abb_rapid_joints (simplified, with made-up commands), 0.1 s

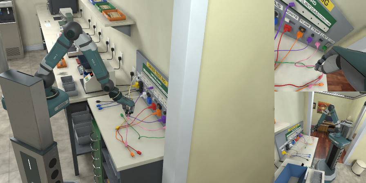R joints 63 28 130 -16 1, 291 -416 1011, 2 0 -100, 44 -90 1, 0, tips 17 42 125, 20 51 126, 6 45 63. Torso joints 769. Base. Camera -946 -1194 2007, 75 44 -50, 50 -86 0
MoveAbsJ [62.9,28.2,130.0,-15.8,1.5], v10, fine, tool0;
g_MoveTo 0.0;
Set_thumb [16.5,42.2,124.6];
Set_index [20.2,51.4,125.8];
Set_middle [6.2,44.9,63.0];
Set_torso [768.9];
Set_base [0.0,0.0,0.0];

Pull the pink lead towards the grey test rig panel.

MoveAbsJ [62.3,30.6,125.9,-14.6,-6.7], v200, fine, tool0;
g_MoveTo 0.6;
Set_thumb [17.1,58.7,118.3];
Set_index [19.4,34.1,118.1];
Set_middle [6.2,45.0,63.0];
